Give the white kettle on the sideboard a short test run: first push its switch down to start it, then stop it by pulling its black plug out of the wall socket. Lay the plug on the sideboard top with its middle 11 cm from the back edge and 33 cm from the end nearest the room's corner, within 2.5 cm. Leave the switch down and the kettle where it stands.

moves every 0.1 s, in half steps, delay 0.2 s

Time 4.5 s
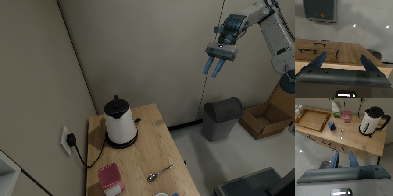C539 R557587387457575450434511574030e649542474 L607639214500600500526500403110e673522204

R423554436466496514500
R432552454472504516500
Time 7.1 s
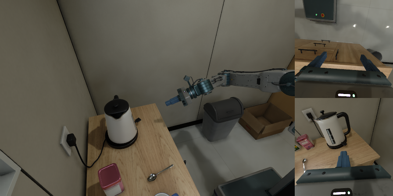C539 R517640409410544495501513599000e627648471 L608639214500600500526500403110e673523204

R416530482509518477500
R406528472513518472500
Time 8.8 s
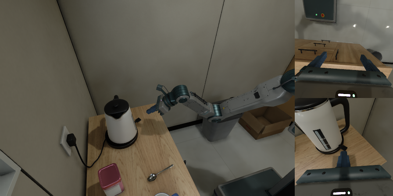C539 R493647403425564513518500598000e597672421 L607639214500600500525500403110e673523204

R483506504
R463518510
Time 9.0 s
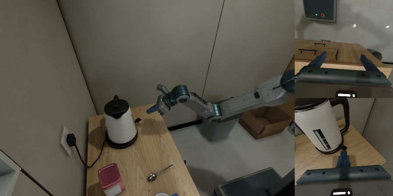C539 R493647403425564513518500598000e597672421 L607640214500600500525500403110e673523204

R438532516
R427544518
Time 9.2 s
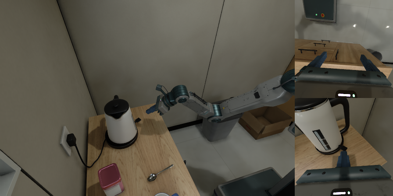C539 R491648404425564514518500598000e596672420 L608639214500600500526500403110e673523204

R437552514
R458552509
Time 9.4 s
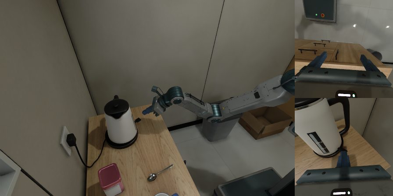C539 R484653405425564514518500598000e595671419 L607640214500600500526500403110e673523204

R482546505
R497536502
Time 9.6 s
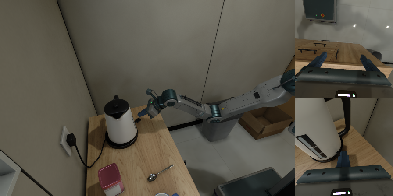C539 R479658406425565513518500598000e594671417 L607640214500600500526500403110e673523204

R501530502
R503524501
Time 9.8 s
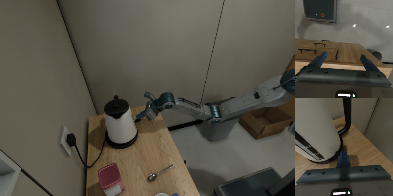C539 R478662406425564513518500598000e595672417 L607640214500600500526500403110e673523204

R503522501
hold
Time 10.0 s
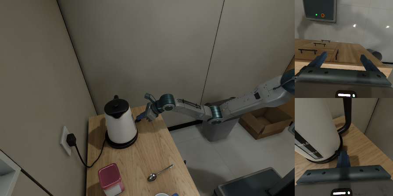C539 R478663406424564514518500598000e596673417 L608639214500600500526500403110e673523204

hold
R504482499
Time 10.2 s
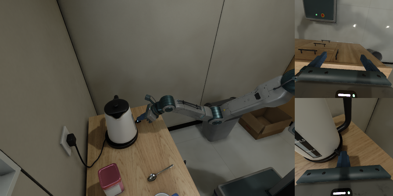C539 R478665406424564514518500598000e597673417 L608639214500600500526500403110e673523204

R511460495
R523428480501498502500
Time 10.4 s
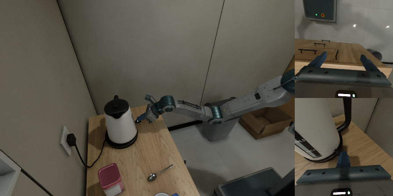C539 R478664406424564514518500598000e597673417 L608640214500600500526500403110e673523204

R533412460501496502500
R542410433501494504500
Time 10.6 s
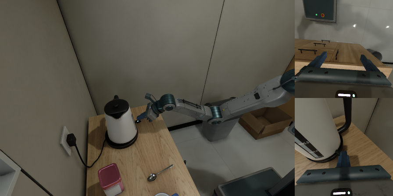C539 R480659405424564513517500598000e595672417 L607640214500600500526500403110e673523204

R544422412500492507500
R537434398501492509500
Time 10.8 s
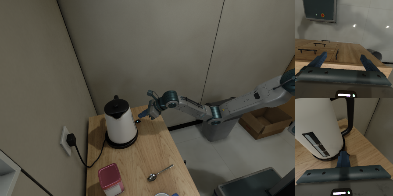C539 R483651400423563512516500599000e594672414 L608639214500600500526500403110e673523204

R525436391501492509540
R508436388501492512540
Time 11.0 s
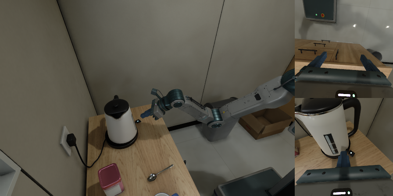C539 R487645391421561510513500599000e593673406 L608639214500600500526500403110e673523204

R491438387501492512540
R471440389502494513540
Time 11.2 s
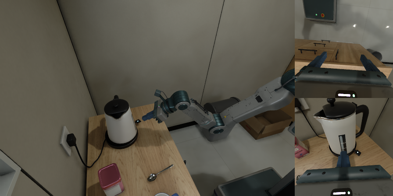C539 R488639380419558508510500599000e591673395 L607640214500600500526500403110e673523204

R456442392502496513540
R441444400500496514540
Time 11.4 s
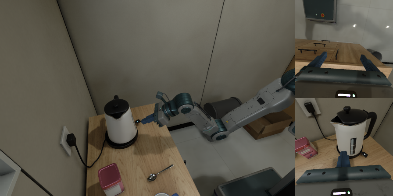C539 R486634370417555507508500600017e589671383 L607640214500600500526500403110e673523204

R428446409500496514526
R412450424500494514500
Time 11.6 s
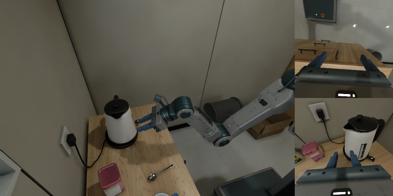C539 R481629360415552506507500600057e586667373 L607640214500600500526500403110e673523204

R400454438501492516500
R388458453500490517500
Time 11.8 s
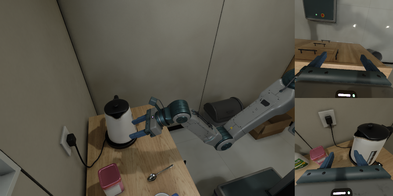C539 R473624352412548505506500600065e583662366 L608640214500600500526500403110e673523204

R383462463498490516500
R385468477498490516500
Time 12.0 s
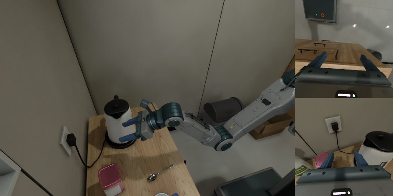C539 R463620347410543503503499600065e579655364 L608640214500600500526500403110e674523204

R393474488499490513500
R416482497500490510500
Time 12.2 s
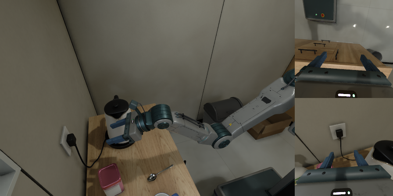C539 R452617344408539500500500600065e574648363 L607640214500600500526500403110e674523204

R439486503498494508500
R467492505499496506500
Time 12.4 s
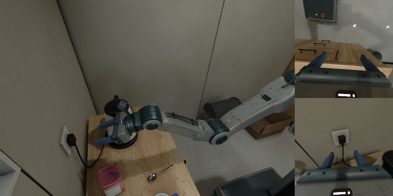C539 R443615343407536497497500600065e570641364 L607640214500600500526500403110e674523204

hold
hold
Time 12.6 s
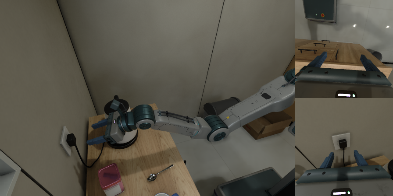C539 R439615342406534496495500600065e568638365 L607640214500600500526500403110e674523204

R501498504
hold
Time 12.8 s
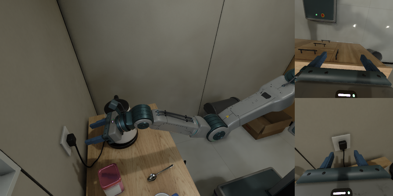C539 R439615343406534495495500600065e568638365 L608640214500600500526500403110e674523204

R499498503
R489498502499498506500
R477500501498496511500
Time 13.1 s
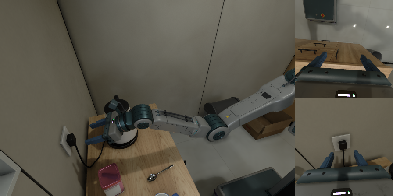C539 R438615343406534495495500600065e568638365 L607640214500600500526500403110e674523204

R460504498498492518500
R449506496498490526500
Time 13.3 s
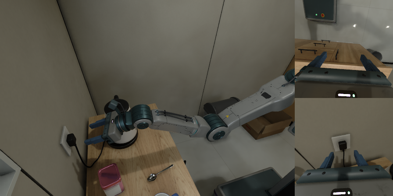C539 R436615343405531494494500600065e568637366 L608640214500600500526500403110e674523204

R449508496496488527500
R454506497497490524500
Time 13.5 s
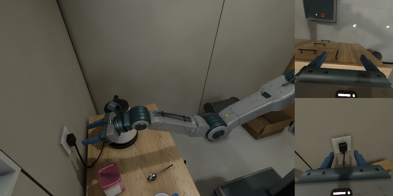C539 R433615342404526492492500600065e567635367 L608640214500600500526500403110e674523204

R462502497497492517500
R467502498500496510500
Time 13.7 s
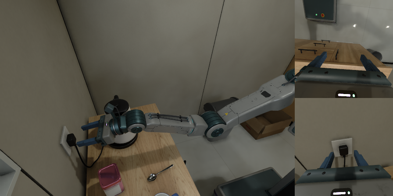C539 R428617342402518488488500599065e566633368 L607640214500600500526500403110e674523204

R472500497
R476500497
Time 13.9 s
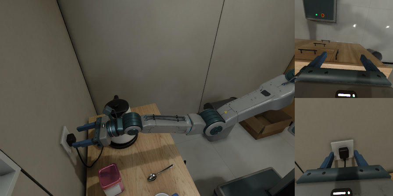C539 R424617341402513486486500599065e564629368 L607640214500600500526500403110e674523204

R486500497500498500500
R497498499
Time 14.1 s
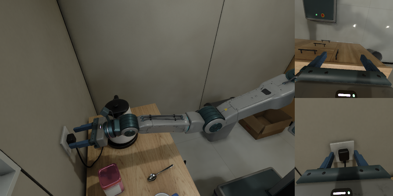C539 R421618341402512486486500599065e563623368 L607640214500600500526500403110e674523204

hold
R505496504500500500460
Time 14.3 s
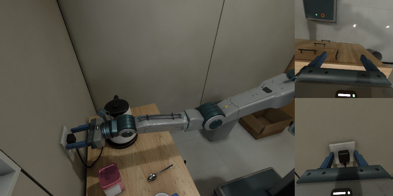C539 R420618340402512485485500599065e562620368 L607640214500600500526500403110e674523204

R505496504500500500460
R504498502500500500460
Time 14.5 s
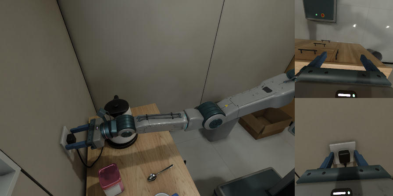C539 R420618340402512485485500599065e562621368 L607640214500600500526500403110e674523204

hold
R504496502500500500460
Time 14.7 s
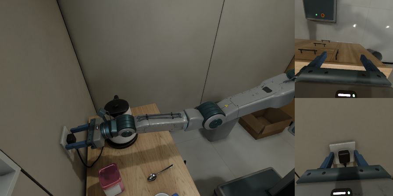C539 R420618340402512485485500599043e562621368 L607640214500600500526500403110e674523204

R504496502500500500490
R504496502500500500490
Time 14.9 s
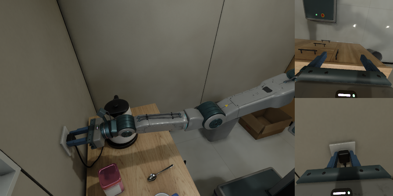C539 R420618340402512485485500599036e562620368 L608640214500600500526500403110e674523204

R504496502500500500490
hold
